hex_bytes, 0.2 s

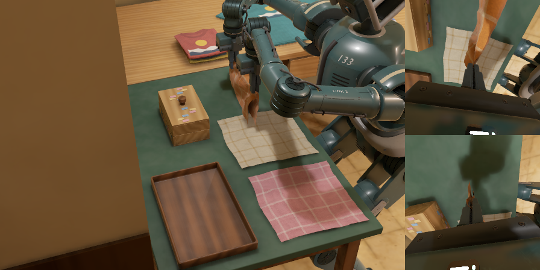R 78 938 1527, 0 100 0, 96 0 29, 3. L 136 911 1337, -1 100 -1, 96 1 28, 2. Base. Camera 1062, -2 63 77, 100 3 0

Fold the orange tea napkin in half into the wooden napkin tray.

8067FE7FC800800800FFF800800800800800800FFF801958800
